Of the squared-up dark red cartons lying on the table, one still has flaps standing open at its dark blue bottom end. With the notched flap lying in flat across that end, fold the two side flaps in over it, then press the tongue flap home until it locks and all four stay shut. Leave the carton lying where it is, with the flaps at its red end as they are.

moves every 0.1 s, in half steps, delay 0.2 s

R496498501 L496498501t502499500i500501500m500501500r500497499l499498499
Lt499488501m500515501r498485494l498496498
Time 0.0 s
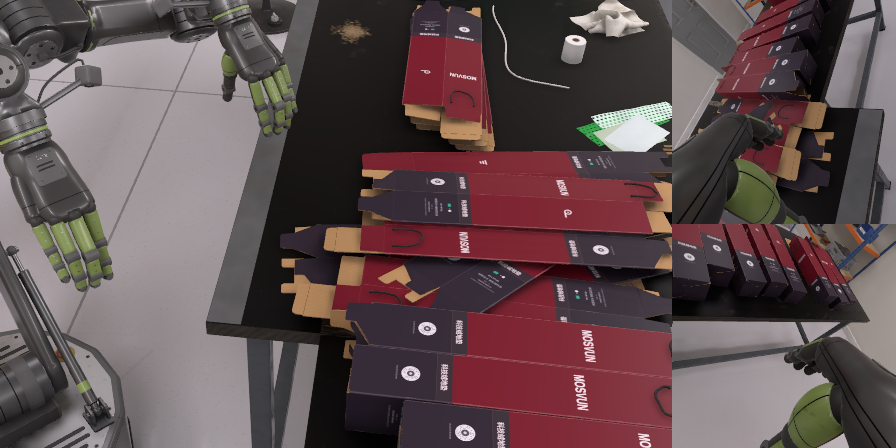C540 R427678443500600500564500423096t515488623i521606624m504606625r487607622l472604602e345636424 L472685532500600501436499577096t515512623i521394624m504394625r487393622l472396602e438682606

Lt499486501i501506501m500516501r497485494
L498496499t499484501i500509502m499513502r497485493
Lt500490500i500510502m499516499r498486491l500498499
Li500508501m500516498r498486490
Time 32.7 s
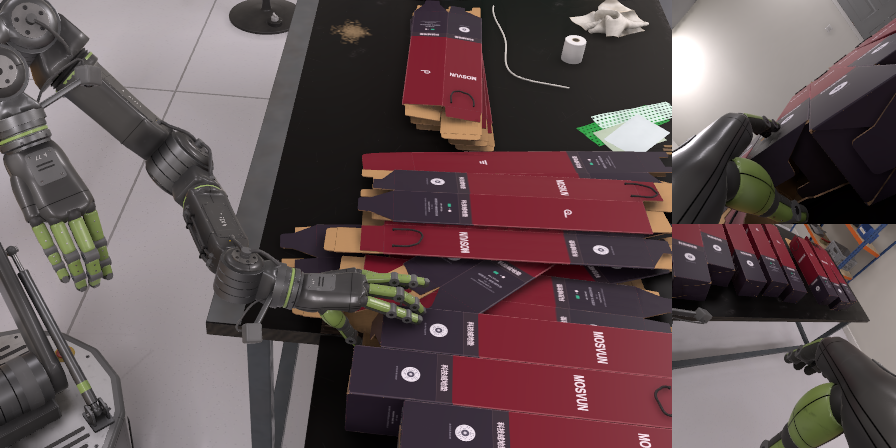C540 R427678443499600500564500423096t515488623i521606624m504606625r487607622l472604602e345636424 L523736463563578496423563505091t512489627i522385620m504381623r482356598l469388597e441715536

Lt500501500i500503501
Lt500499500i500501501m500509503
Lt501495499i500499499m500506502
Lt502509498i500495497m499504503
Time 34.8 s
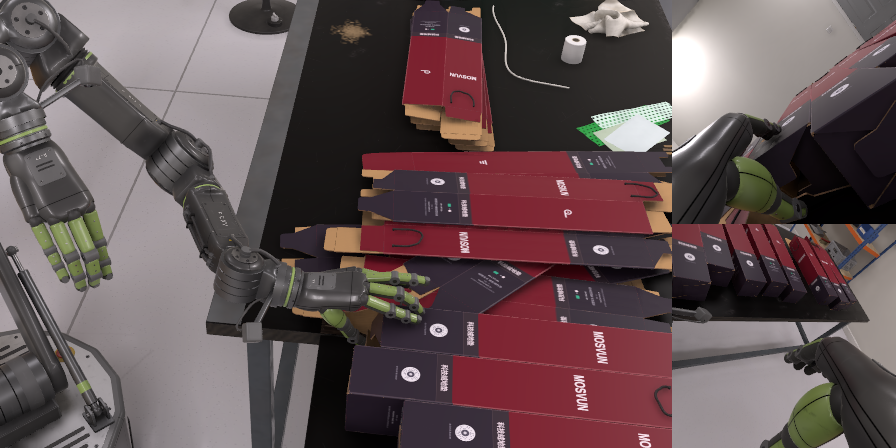C540 R427678443499600500564500423096t515488623i521606624m504606625r487607622l472604602e345636424 L523735463563577496423564505084t512486627i522389622m504385625r482356598l469388597e442714536

Lt500499500
hold
Lt500498500
hold
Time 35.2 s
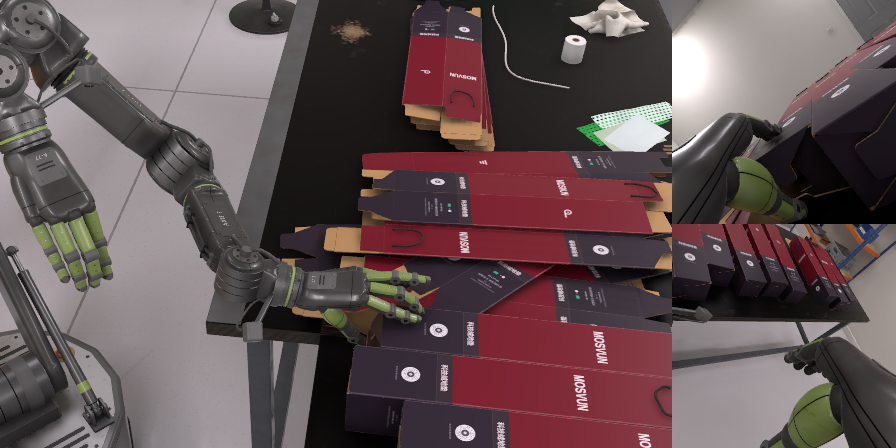C540 R427678443499600500564500423096t515488623i521606624m504606625r487607622l472604602e345636424 L523735463564577496423564505083t512486627i522389622m504386625r482356598l469388597e442714536

hold
hold
L496510501500498502500m500511502
L498510500500498498500t499502500
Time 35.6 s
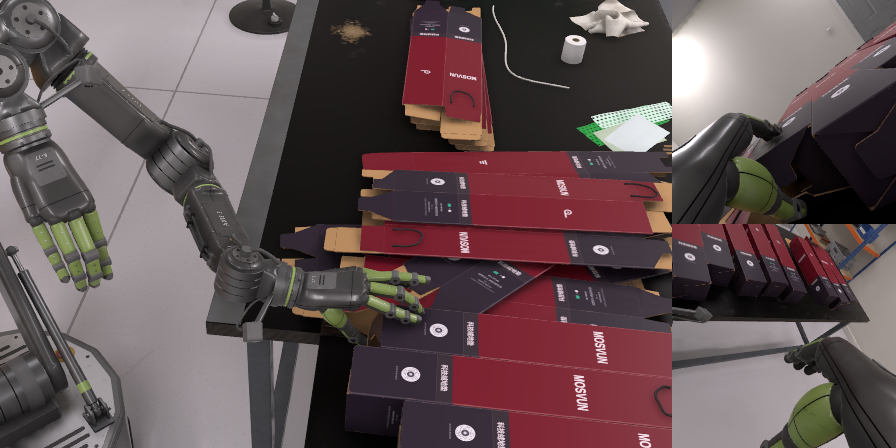C540 R427678443499600500564500423096t515488623i521606624m504606625r487607622l472604602e345636424 L523735463564577496423564505082t512485627i522389622m504386625r482356598l469388597e442714536

L498508500501500496500t498509499
L496506499501500496500t497514498
L498504499500498494500t499504500
L498504499500498494500t501494501m500509502
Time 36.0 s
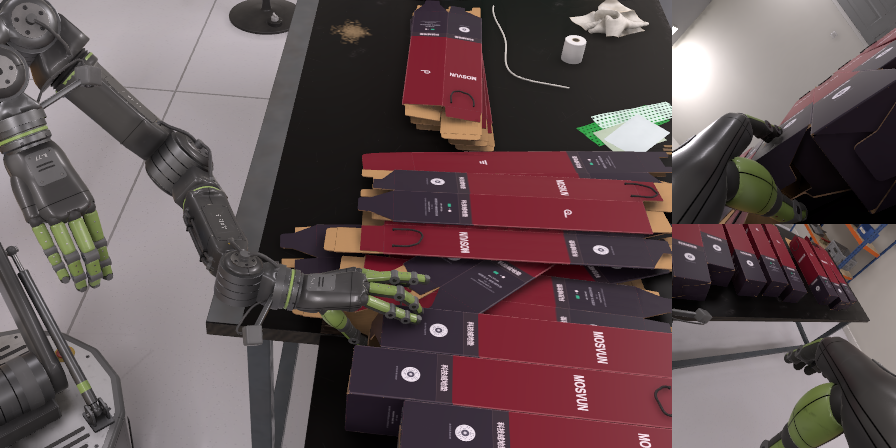C540 R427678443499600500564500423096t515488623i521606624m504606625r487607622l472604602e345636424 L523735462567574496426567505085t511490627i521391623m504389625r482356598l469388597e441715536

L498502499501500496500t502489501m500509502
L498500499499500496500t502491500m500510502
L498500500499500496500t501497500i500499500
L500500500501500496500t500505499i500501500m500509501
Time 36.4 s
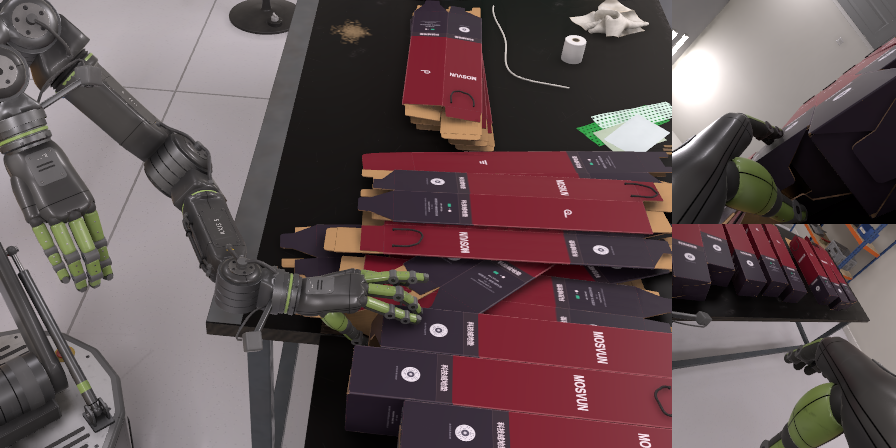C540 R427678443499600500564500423096t515488623i521606624m504606625r487607622l472604602e345636424 L524735462570571497429570504079t511487627i521394624m503392626r482356598l469388597e441715535

L500500500501500496500t499506500i500502501
L500498500499500494500t498505500i500502501m500513501
L500498500499500494500t499502500i500502501m500513501
L500500498501500496500t501500500i500503501m500512501
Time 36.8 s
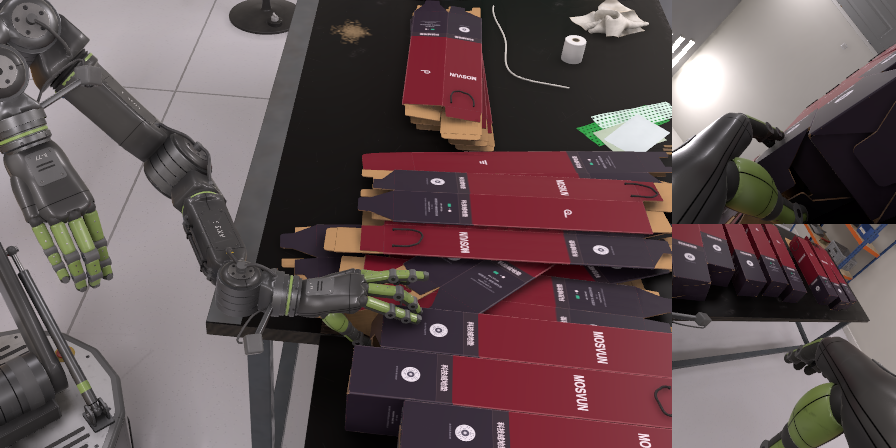C540 R427678443499600500564500423096t515488623i521606624m504606625r487607622l472604602e345636424 L525734462573568497432573504079t511491627i521397625m503396627r482356598l469388597e441715535

L498500499t501500500m500512501
Lt500499500m500512500
Lt498498500
Lt497497500
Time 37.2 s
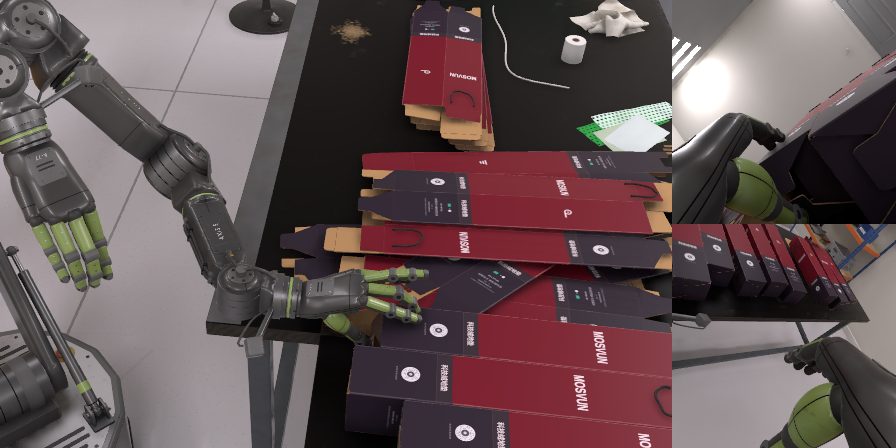C540 R427678443499600500564500423096t515488623i521606624m504606625r487607622l472604602e345636424 L525734462575566497434575504078t511493627i521399626m503401627r482356598l469388597e441715534

Lt497497500
hold
hold
hold
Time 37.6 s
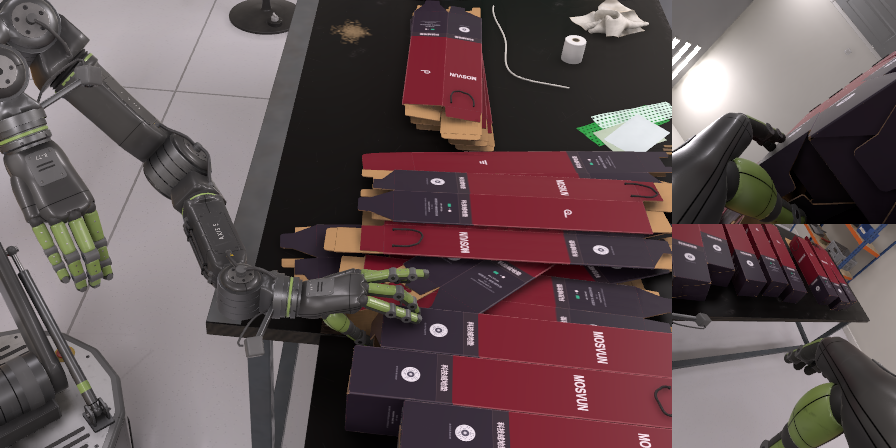C540 R427678443499600500564500423096t515488623i521606624m504606625r487607622l472604602e345636424 L525734462575566497434575504076t508492627i521400626m503402627r482356598l469388597e441715534

L498502500500500498500
L500500502499500496500
L502498501499502496500
L502498501499502496500
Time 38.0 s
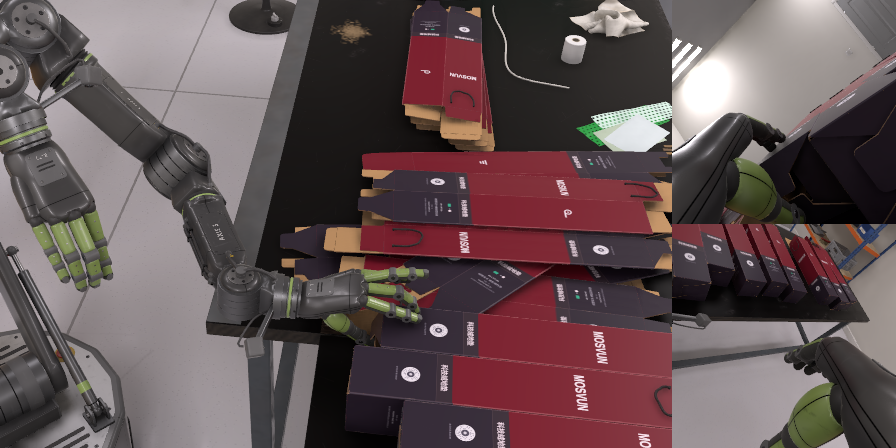C540 R427678443499600500564500423096t515488623i521606624m504606625r487607622l472604602e345636424 L526734462576565497435576504075t508491627i521400626m503403627r482356598l469388597e441715534

L502498501500500494500
hold
L500498500500500498500t501499500m500507500
L500498502500500498500t503498501m500508500
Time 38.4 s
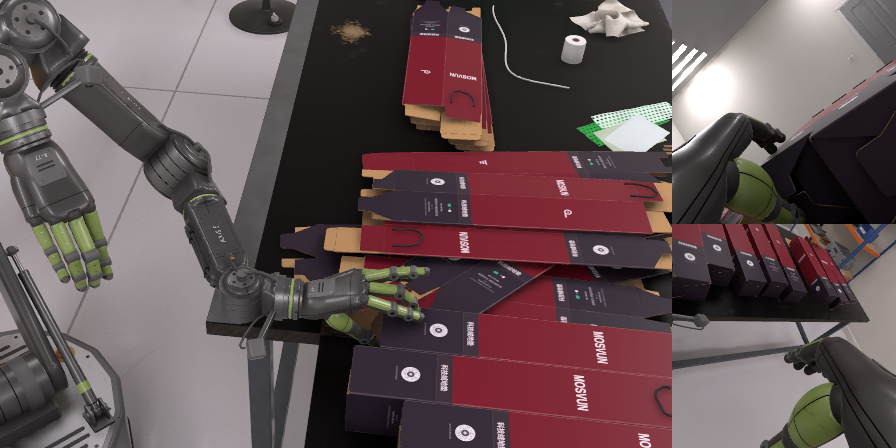C540 R427678443499600500564500423096t515488623i521606624m504606625r487607622l472604602e345636424 L527733462578562496438579504073t508491626i521400626m503407627r482356598l469388597e441715534

Lt504498501m500510500
L498500500m500510499
Lm500511499
Lt502497500m500511499
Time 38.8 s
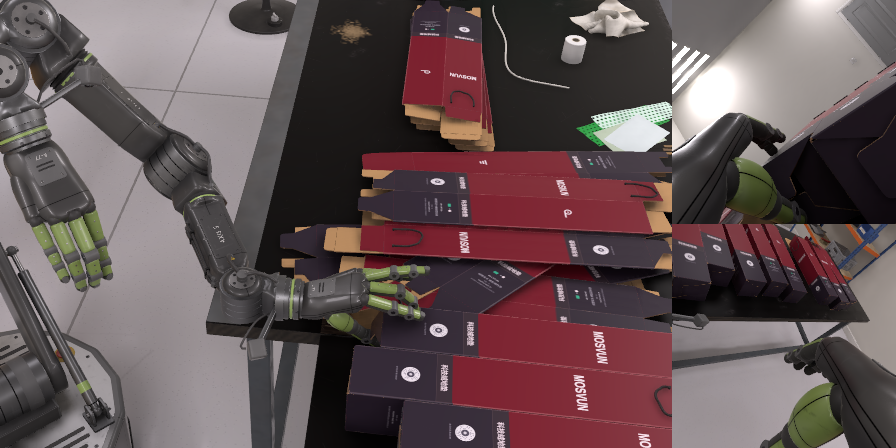C540 R427678443499600500564500423096t515488623i521606624m504606625r487607622l472604602e345636424 L527733462579561496439579504073t509492627i521400626m503409627r482356598l469388597e441715534

hold
L492502502e503498503
L482502503
L476504504t498498500
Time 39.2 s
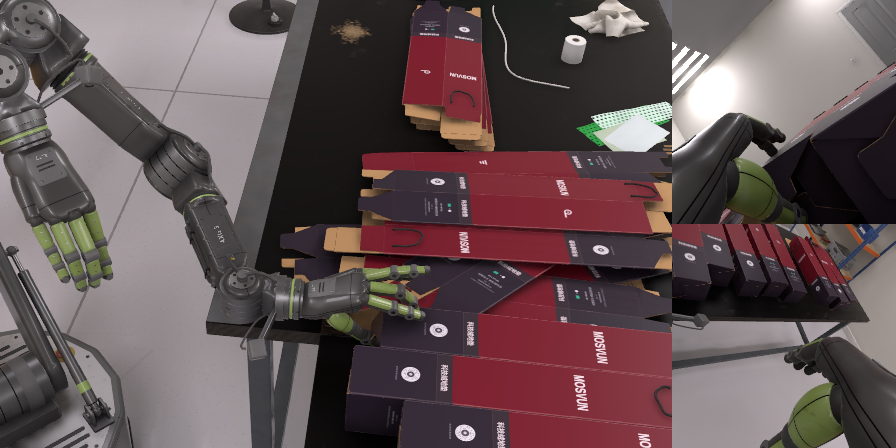C540 R427678443499600500564500423096t515488623i521606624m504606625r487607622l472604602e345636424 L527733462579561496439579504072t510492627i521400626m502410627r482356598l469388597e441715534

L474506503500500502500t496499499
L474502503t497500499
L471496501t500501500
L471492499500500500500
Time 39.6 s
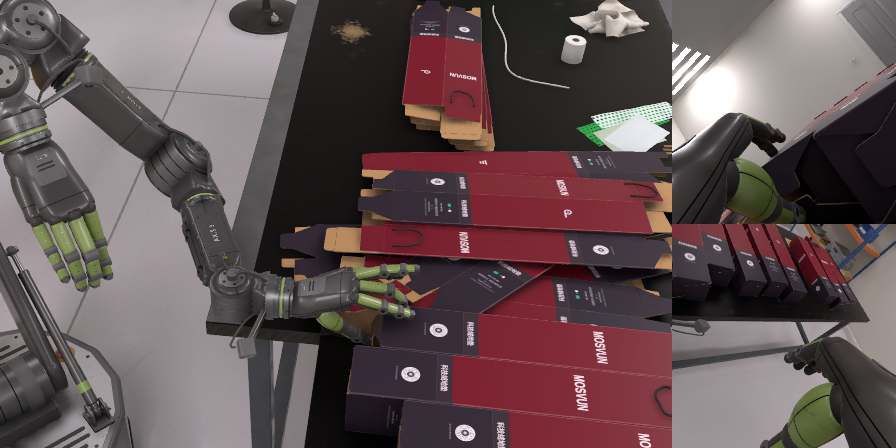C540 R427678443499600500564500423096t515488623i521606624m504606625r487607622l472604602e345636424 L523733462579561496439579504069t508489626i521400626m502411627r482356598l469388597e441715536

L470490497500500498500m500509499
L467478498499500504500m500509499
L460458498500500515500m500509499
L456444499502500522500m500506499
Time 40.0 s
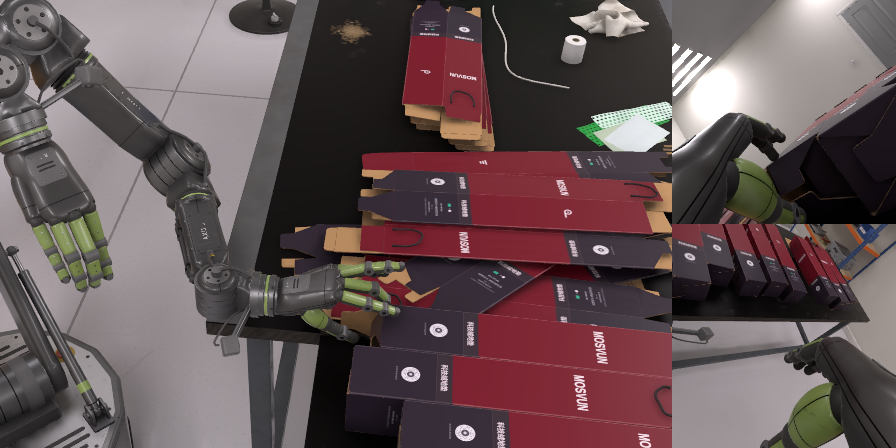C540 R427678443499600500564500423096t515488623i521606624m504606625r487607622l472604602e345636424 L517731462579561496439579504067t509491627i521400626m502418626r482356598l469388597e440717538

L452440498503500526500
L464454497503500520500e508488490
L483478498e507490494
hold
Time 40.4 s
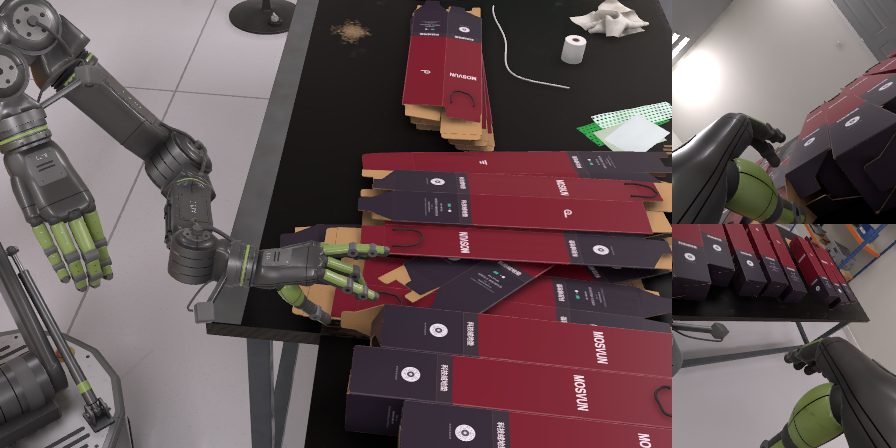C540 R427678443499600500564500423096t515488623i521606624m504606625r487607622l472604602e345636424 L508720462568573496427568505063t509490627i521400626m502426625r482356598l469388597e440717539

L498498500
Lt502502499i500501500m500497500r501504504l500502502
Lt506522496i500495498m502470499r505532523l503506504
Li500494498m502468500r505533522
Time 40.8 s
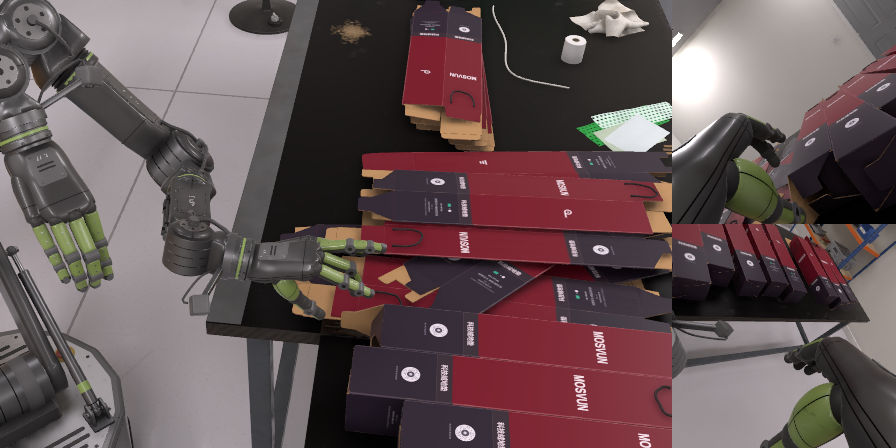C540 R427678443499600500564500423096t515488623i521606624m504606625r487607622l472604602e345636424 L507719462567575497426567505063t509490627i521400626m502426625r482356598l469388597e441716538

Lm502478499l502504503
Lm500492500r501512504
hold
hold
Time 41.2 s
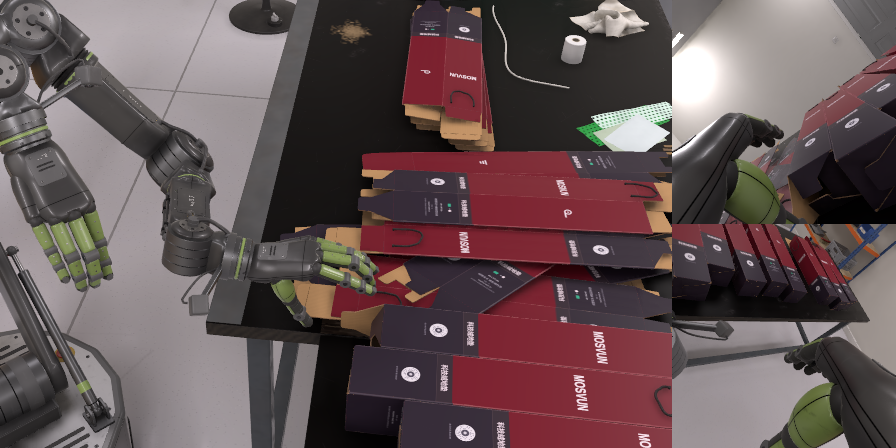C540 R427678443499600500564500423096t515488623i521606624m504606625r487607622l472604602e345636424 L507719462567575497426567505096t515511623i521394624m504396625r487389620l471394601e441716538

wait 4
Lt510490502i500503501m500489498r500506501l498495497
Lt519482501i500507502m500484495r500515503l497496497
Lt518482501i501516504m501484495r498516503l497496497
Lt514488498i503516503m501487495r496516502l497494496
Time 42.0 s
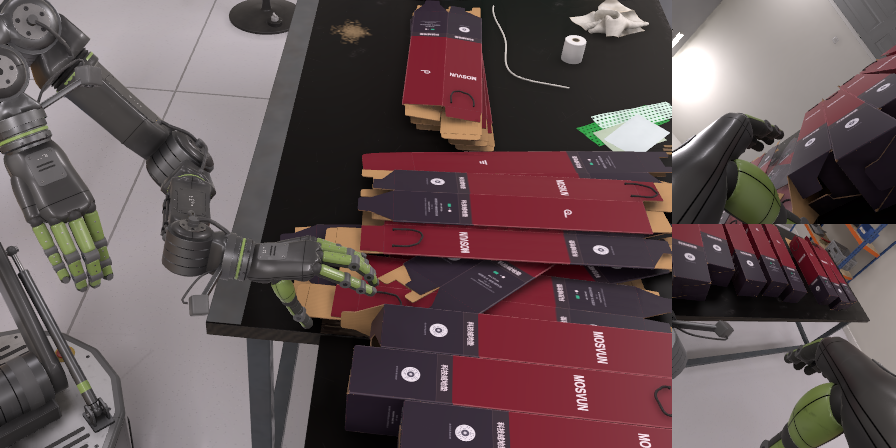C540 R427678443499600500564500423096t515488623i521606624m504606625r487607622l472604602e345636424 L507719462567575497426567505096t521507624i521396625m504388625r487396622l471394601e441716538

Lt510494498i503517502m500492497r497516500l497491493
Lt510498498i501516501m500493498r500516499l497492493
Lt509500498i499516499m500495498r502516498
Lt508500498i498516499m500496499r502515497
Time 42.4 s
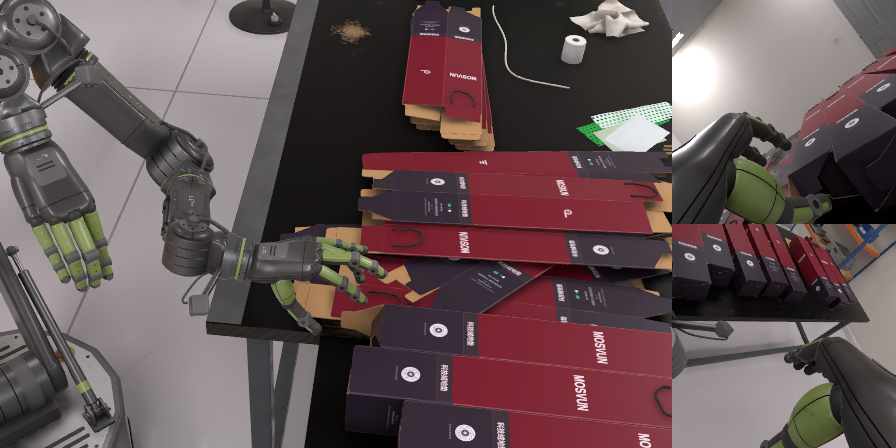C540 R427678443499600500564500423096t515488623i521606624m504606625r487607622l472604602e345636424 L507719462567575497426567505083t540491623i524416628m504372619r484418624l467385595e441716538

Lt508499497i498516497r502515496
Lt508499498i499516497r502514495
Lt508499497i499515495r502514494
Lt508500497i499515494r502513493
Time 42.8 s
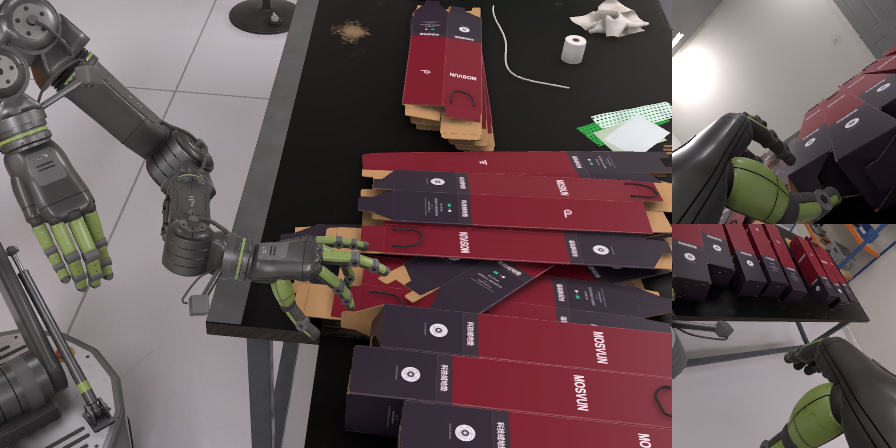C540 R427678443499600500564500423096t515488623i521606624m504606625r487607622l472604602e345636424 L507719462567575497426567505074t551491620i522437627m504366618r487438620l465382592e441716538

L498498500t509499497r502513493
L497506505500502502500t509499496i499508495r501512492
L494516510501506504500t509499496i499505496r501511491
L495520514501506504500t509499495i499504496r501508492
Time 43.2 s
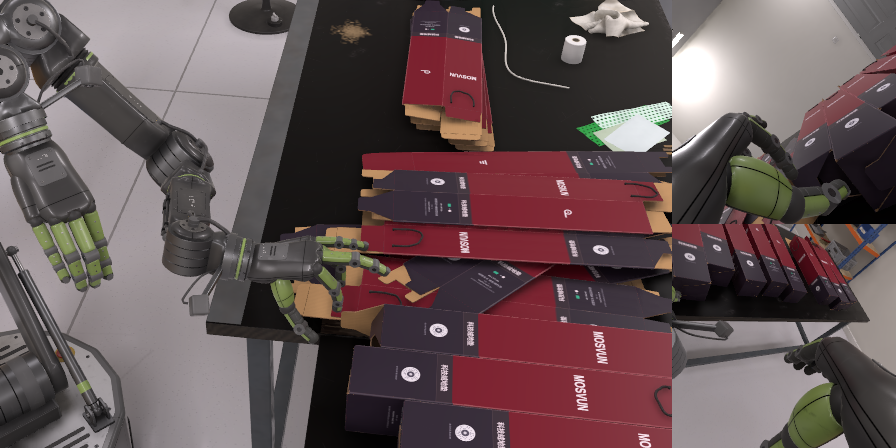C540 R427678443499600500564500423096t515488623i521606624m504606625r487607622l472604602e345636424 L507719462566575497426567505065t562490616i521454620m504366618r489455611l465382592e441716538

L495520514501506504500t509499495i500503496r501505494
L495520512501506504500t509498495i500503496r501502495
L495520512501506504500t509498495i500503496r500501495
L495520512501508506500t509498494i500503496r500501496
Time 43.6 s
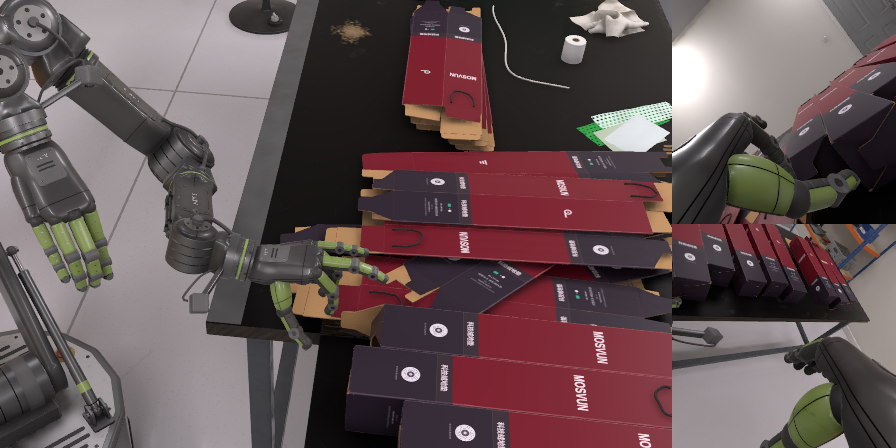C540 R427678443499600500564500423096t515488623i521606624m504606625r487607622l472604602e345636424 L506725464564577495424564509061t574489610i520460614m504366618r490465602l465382592e441717543

L495520512501508506500t508497494i500503496
L495520512501506504500t508497493i500502496
L495520512503506503500t508497493
L497520511503506503500t508497493i500501499
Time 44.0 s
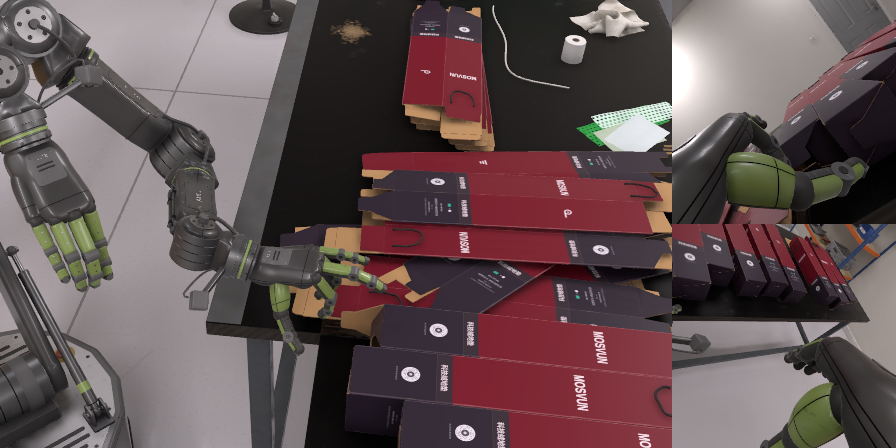C540 R427678443499600500564500423096t515488623i521606624m504606625r487607622l472604602e345636424 L505730467560579492422561514056t585485603i520464609m504366618r491466597l465382592e440718548

L497520511501506504500t507497493
L496510507t507497492
L497500503500502502500t507497492
Lt506497492
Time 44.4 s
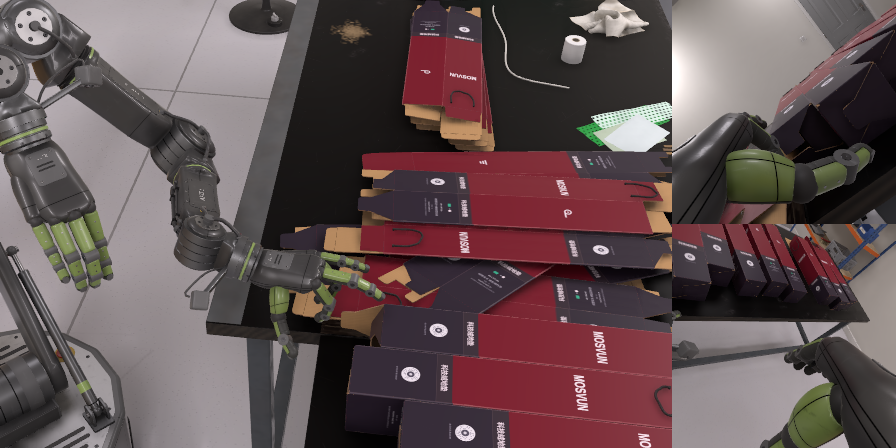C540 R427678443499600500564500423096t515488623i521606624m504606625r487607622l472604602e345636424 L505735469558581491421558518051t595482593i520465608m504366618r491467597l465382592e440719552

Lt507496491
L500498500t508494487
L514500498500500498500t509493485
L530500495t506494488e510488491
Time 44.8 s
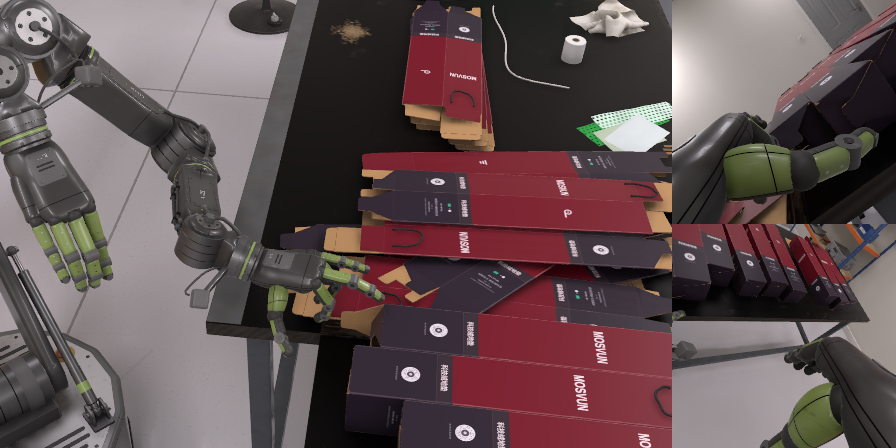C540 R427678443499600500564500423096t515488623i521606624m504606625r487607622l472604602e345636424 L505735469557582490421558519047t604477582i520465608m504366618r491467597l465382591e440719553

L535500493500500498500
L536500495
L536502495500500498500
L534500495
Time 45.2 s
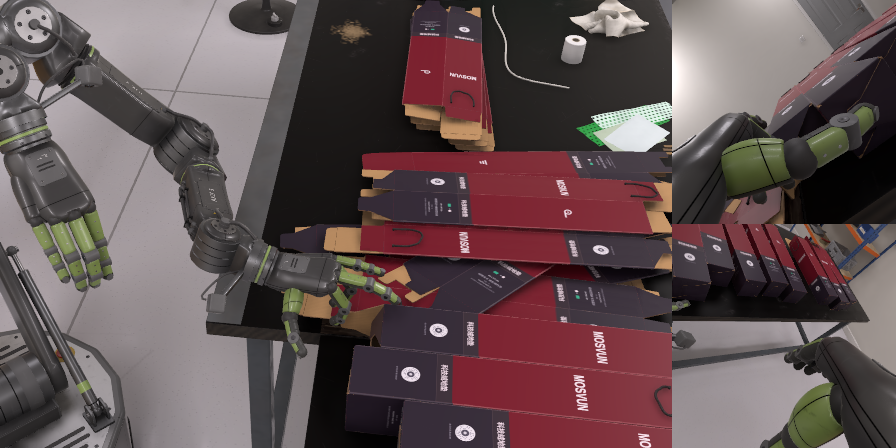C540 R427678443499600500564500423096t515488623i521606624m504606625r487607622l472604602e345636424 L512736468558581490421559519040t611470568i520465608m504366618r491467597l465382592e442717551

L520504497
L506506499
L500510500
L500510500
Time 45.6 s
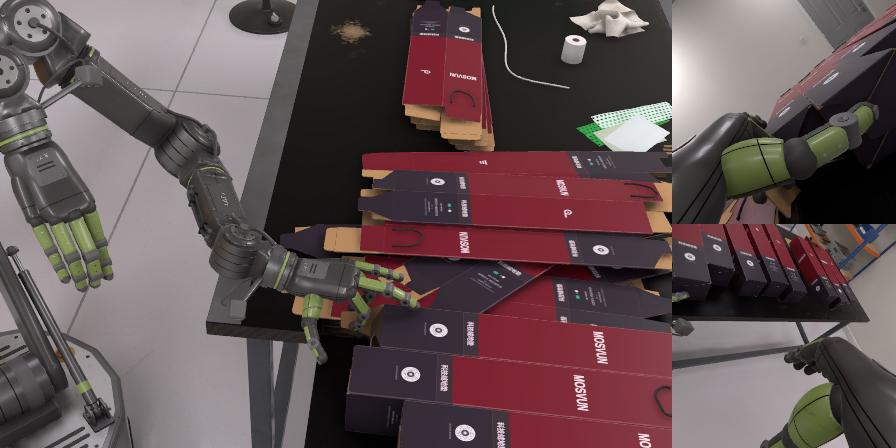C540 R427678443499600500564500423096t515488623i521606624m504606625r487607622l472604602e345636424 L518737467558581490421559519039t611470568i520465608m504366618r491467597l465382592e442716548

L500510500
L500512500m500502501
L500510500m500505503
Lm500509505
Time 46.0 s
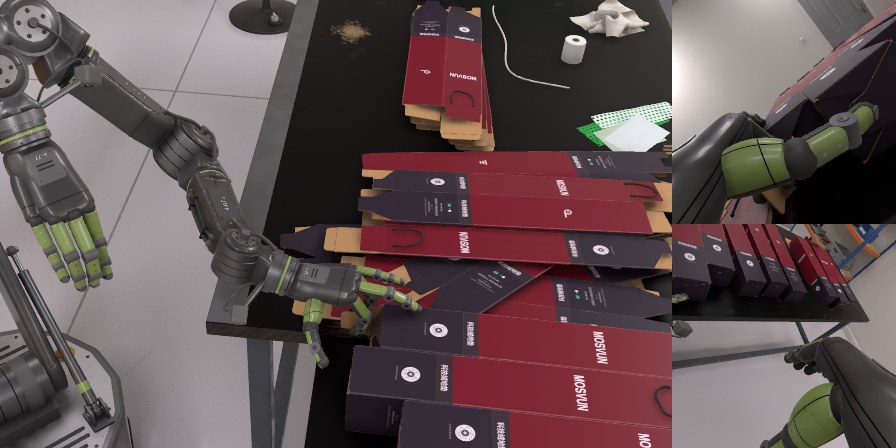C540 R427678443499600500564500423096t515488623i521606624m504606625r487607622l472604602e345636424 L518739467559580490422560519041t611470568i520465608m504363616r491467597l465382592e442716548

Lm500512507
Lm500515508
Li500496505m500515508
Li501488509m501515508
Li501488508m501515508
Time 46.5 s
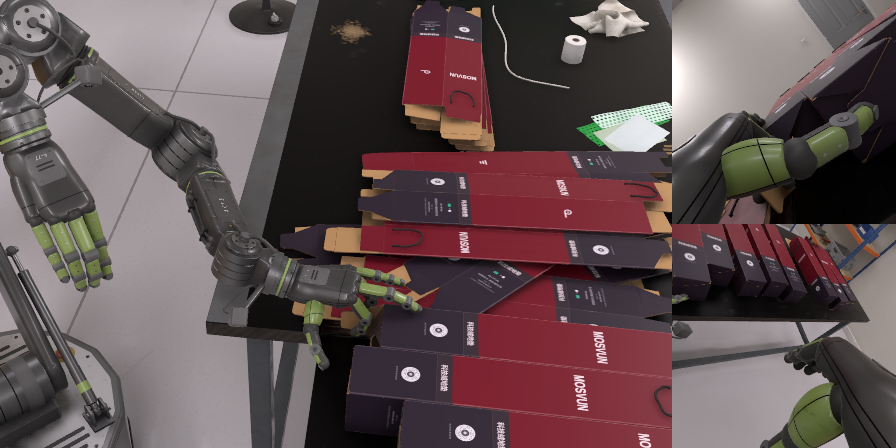C540 R427678443499600500564500423096t515488623i521606624m504606625r487607622l472604602e345636424 L519740467560579490423561518041t611470568i520465608m504364616r491467597l465382592e442717548

Li501488507
Li500487506
Li499488505
Li498489504
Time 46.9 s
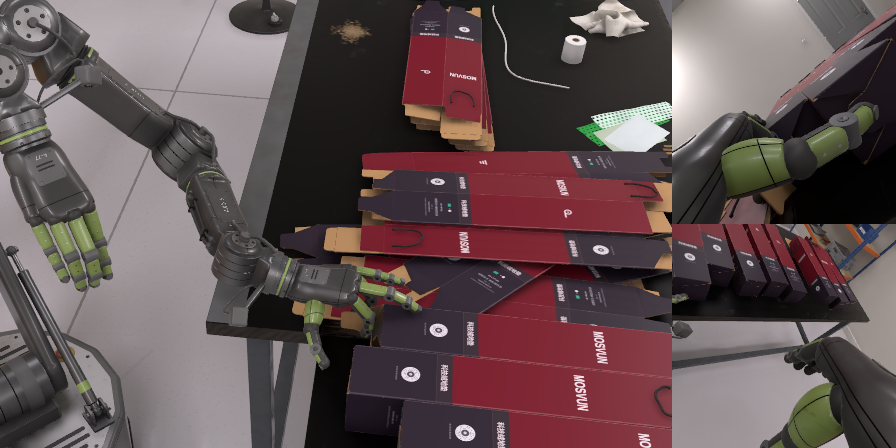C540 R427678443499600500564500423096t515488623i521606624m504606625r487607622l472604602e345636424 L519739467560579490423561518046t611470568i521453617m504366617r491467597l465382592e442717548

Li498495503
Li500502501
Li501507500
Li502507500
